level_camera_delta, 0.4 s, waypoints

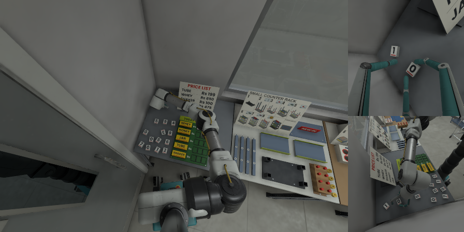R -108 1114 698, 3 84 54, -6 54 -84, 56, tips 0 -35 200, 30 17 200, -30 17 200. Base. Camera 1154, 0 89 46, 100 0 0

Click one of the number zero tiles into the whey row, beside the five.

R500514499500501500500t500500500i500500500m500500500 B500500500
